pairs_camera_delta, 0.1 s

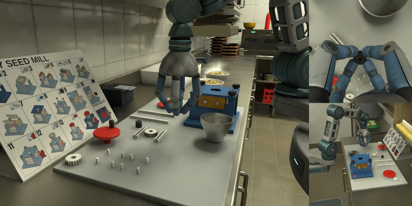R 65 14 693, -1 96 29, -24 28 -93, 19, tips 0 -19 156, 18 0 157, 0 19 157, -20 0 157. Base. Camera 1199, 1 -95 -30

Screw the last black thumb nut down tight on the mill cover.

position x=+21 y=-34 z=+42 rotation rx=+0.3 ry=-18.8 rz=-6.0 grip=-15 thumb thumb_x=+0 thumb_y=+16 thumb_z=-8 index index_x=-26 index_y=+0 index_z=-15 middle middle_x=+0 middle_y=-23 middle_z=-13 ring ring_x=+26 ring_y=+1 ring_z=-15 | base forward=+0 left=+0 turn_left=+0.0
